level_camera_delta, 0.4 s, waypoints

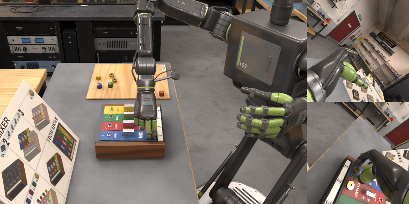R 4 688 854, 2 100 1, 3 1 -100, 32, tips 15 23 124, 23 70 125, 6 70 125, -10 40 66, -21 39 60. L 202 363 555, -96 -9 28, 26 13 96, 96, tips 15 12 123, 21 -106 124, 4 -106 125, -13 -107 122, -28 -104 102. Base. Camera 782, 1 55 83, 100 -2 0

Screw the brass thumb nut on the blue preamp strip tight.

R500500501500448500499t500500500i500500500m500500500r500500500l500500499 L499500501500500500500 B500500500
